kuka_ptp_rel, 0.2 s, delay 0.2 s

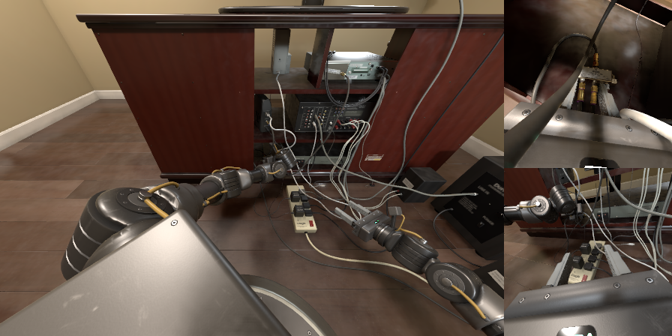R joints 57 21 -78 83 -14 5 -123, 614 73 96, 32 92 -24, 94 -33 0, 60. L joints 47 28 -47 58 23 -81 65, 702 514 19, 32 72 -61, 90 -42 -3, 38. Torso joints 30. Head 45 41. Camera 110 59 616, 53 53 -66, 70 -71 0

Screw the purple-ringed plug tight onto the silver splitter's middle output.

R: PTP_REL {A1 -0.01, A2 -0.03, A3 -0.02, A4 -0.06, A5 -0.01, A6 0.03, A7 0.00}
L: PTP_REL {A1 -1.82, A2 1.45, A3 1.73, A4 4.26, A5 1.66, A6 0.85, A7 0.88}
